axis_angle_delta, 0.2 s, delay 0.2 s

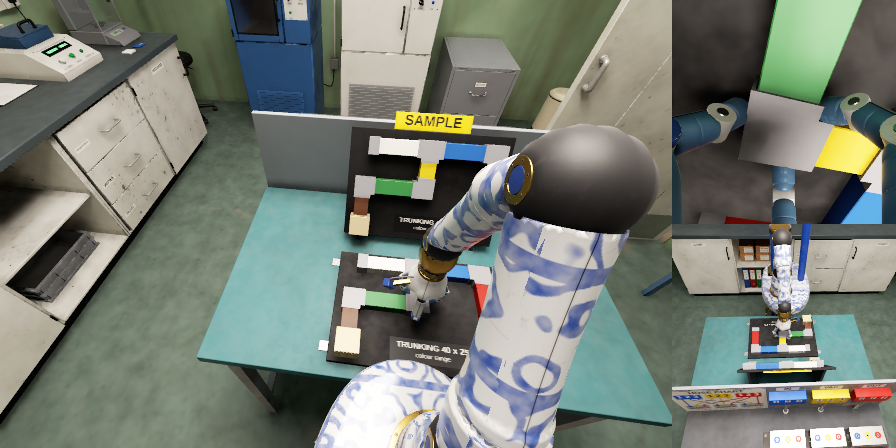R 388 -1 898, 1 -1 -100, 96 -26 2, 51, tips 0 -34 145, 29 16 145, -29 16 145. Base. Camera 17 160 1598, 65 8 -76, 12 -99 0

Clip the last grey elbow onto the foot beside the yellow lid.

position: 0.0 0.0 0.2; rotation: -0.54 -0.26 -0.80 0.2; gripper: 3.8; thumb: 0.0 -0.1 0.0; index: -0.1 0.0 0.0; middle: 0.1 0.0 0.0
base: 0.0 0.0 0.0
